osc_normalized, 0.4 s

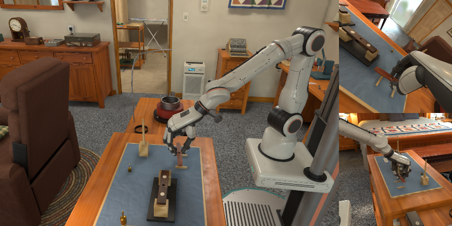R 533 201 917, 1 0 -100, 99 14 1, 13, tips 22 49 176, 34 84 178, 8 84 178, -14 59 81, -31 59 73. Camera 497 995 1508, 9 -88 -47, -99 -11 2

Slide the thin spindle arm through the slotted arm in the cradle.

[0.200, 0.249, 0.221, -0.005, -0.001, 0.438, 1.00, 0.000, 0.007, -0.004, 0.000, 0.000, 0.000, 0.000, 0.000, 0.000, 0.002, 0.009, -0.004, 0.000, 0.000, 0.000]
